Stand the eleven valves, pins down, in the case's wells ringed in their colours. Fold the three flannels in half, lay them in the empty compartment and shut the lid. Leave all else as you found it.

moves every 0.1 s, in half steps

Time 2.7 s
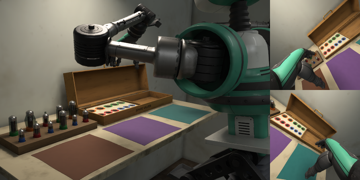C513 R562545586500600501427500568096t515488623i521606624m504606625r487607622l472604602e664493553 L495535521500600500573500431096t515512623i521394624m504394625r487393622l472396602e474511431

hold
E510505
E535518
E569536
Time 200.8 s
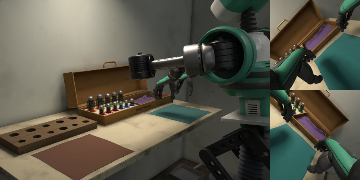C513 R577587629499600500412499548066t515506624i521587625m504587625r487588621l473590609e677506620 L546587588500600500566500425067t515494624i521413625m504413625r487413622l472410609e510535502

R530542475 L534544473
R525538479 L529540476
R520530482 L522530483
R513518489 L513520489
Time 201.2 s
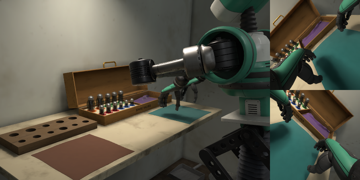C513 R582595624499600500412499548066t515506624i521587625m504587625r487588621l473589609e681511619 L552595583500600500566500425067t515494624i521413625m504413625r487413622l472410609e511540501

R506508495 L506510495
L502502497
R500500500
hold
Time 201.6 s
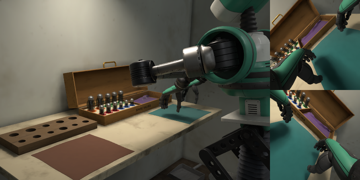C513 R583597623499600500412499548066t515506624i521587625m504587625r487588621l473589609e682511619 L553596582500600500566500425067t515494624i521413625m504413625r487413622l472410609e511541501

hold
hold
L499500502
R500500503
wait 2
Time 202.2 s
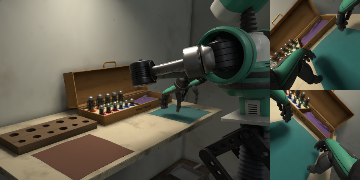C513 R583597624499600500412499548066t515506624i521587625m504587625r487588621l473589609e682511619 L553596583500600500566500425067t515494624i521413625m504413625r487413622l472410609e511541501

hold
R503510500 L502510501e500498503
R506520499 L500522503e502502504
R506530499 L500530503
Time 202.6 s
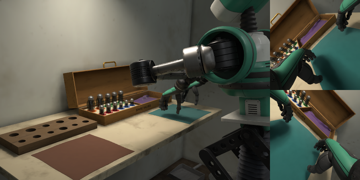C513 R584600624500600500412499548066t515506624i521587625m504587625r487588621l473589609e681512619 L553599583500600500566500425067t515494624i521413625m504413625r487413622l472410609e511541502

R504530501 L499530502
R503524502 L499524502
R502516501 L499516502
R501512498e489494505 L500512500
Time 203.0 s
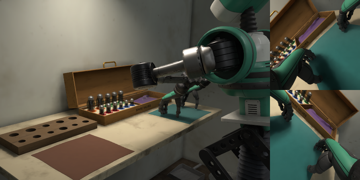C513 R585605624500600500412499548066t515506624i521587625m504587625r487588621l473589609e679513620 L553604584500600500566500425067t515494624i521413625m504413625r487413622l472410609e512543502

R500508500e487492505 L501510498
R500504500
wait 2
L500500500
Rt500503500i500497500m500497500r500497500l500498500 Lt500496500i500503500m500503500r500503500l500504500
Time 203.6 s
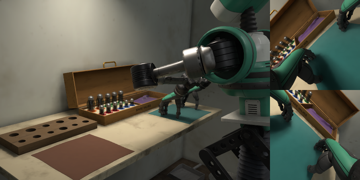C513 R585605624499600500412499548066t515506624i521587625m504587625r487588621l473589609e678512621 L553605583500600500566500425067t515494624i521413625m504413625r487413622l472410609e513544502

R500500500t500509500i500491500m500492500r500491500l500493500 Lt500490500i500509500m500508500r500508500l500510500
R500502500t500512500i500488500m500488500r500488500l500489500 L500502500t500487500i500513500m500512500r500512500l500513500
Rt500512500i500488500m500488500r500488500l499489500 Lt500488500i500512500m500512500r500512500l500512500
Rt500510500i500493500m500490500r500494500l500490500 Lt500494500i500507500r500507500l500504500
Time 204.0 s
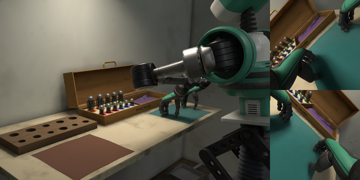C513 R585606624500600500412499548043t515518624i521575625m504576625r487576622l473578609e678512621 L553605584500600500566500425044t515482624i521425625m504421626r487424622l472424609e513544502

Rt500502500i500495500m500495500r500495500l500496500 Lt501492499i500504499m500504499r500504500l500503500
Rt500502500i500497500m500497500r500496500l500497500 Lt501481496i500510498m500507498r500504500l500503500
Ri500499500m500499500r500497500 Lt502473493i500514497m500509498r500504500l500504500
Rt501509498i500496499m500497499 Lt502478493i500512497m500509498r500504500l500504500
